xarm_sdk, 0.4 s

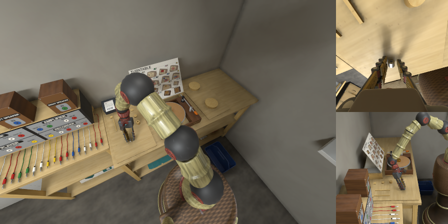R 517 264 37, -33 12 -94, -35 -94 0, 31. Base. Camera 47 165 899, 54 -24 -80, -41 -91 0
arm.set_servo_cartesian([516.9, 263.5, 37.4, 179.8, 20.6, -20.4])
arm.set_gripper_position(203)
base.move(0.0, 0.0, 0.0)

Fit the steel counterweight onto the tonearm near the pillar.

arm.set_servo_cartesian([515.1, 263.6, 37.5, 179.8, 18.1, -20.4])
